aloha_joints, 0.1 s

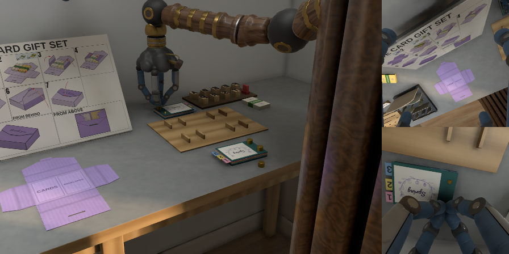R joints 12 59 -57 59 -134 97 157, 839 -88 44, 0 0 -100, 54 84 0, 4, tips 0 -12 176, 12 1 177, 0 12 177, -12 0 177. L joints -41 102 82 84 -98 -98 64, 774 241 405, 4 -2 -100, 32 -95 3, 195, tips 0 110 179, 110 0 179, 0 -110 179, -110 0 179. Torso joints 366. Camera -255 396 470, 80 -44 -40, -48 -87 0
[-0.710, 1.780, 1.438, 1.470, -1.719, -1.702, 1.116, 1.00, 0.000, 0.110, 0.179, 0.110, 0.000, 0.179, 0.000, -0.110, 0.179, -0.110, 0.000, 0.179, 0.218, 1.023, -0.996, 1.022, -2.337, 1.688, 2.733, 0.02, 0.000, -0.012, 0.176, 0.012, 0.001, 0.177, 0.000, 0.012, 0.177, -0.012, 0.000, 0.177, 0.366]

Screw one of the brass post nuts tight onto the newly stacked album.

[-0.711, 1.780, 1.437, 1.472, -1.719, -1.702, 1.115, 1.00, 0.000, 0.110, 0.179, 0.110, 0.000, 0.179, 0.000, -0.110, 0.179, -0.110, 0.000, 0.179, 0.235, 1.053, -1.061, 1.021, -2.275, 1.669, 2.345, 0.14, 0.000, -0.023, 0.179, 0.024, 0.003, 0.179, -0.001, 0.024, 0.179, -0.024, -0.001, 0.180, 0.366]
